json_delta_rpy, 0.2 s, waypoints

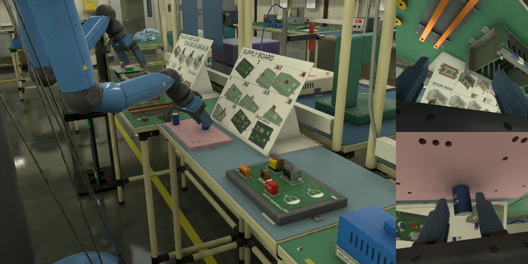R 551 -12 45, 62 18 -77, -28 96 0, 40. L 430 364 214, 47 19 -86, -40 92 -1, 94. Camera -10 -1148 468, 40 85 -34, 90 -44 -4

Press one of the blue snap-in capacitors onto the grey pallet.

{"right": {"position": {"x": 1.2, "y": 0.0, "z": -2.0}, "grip": 0.42}, "left": {"position": {"x": -0.5, "y": -0.2, "z": 0.3}}}
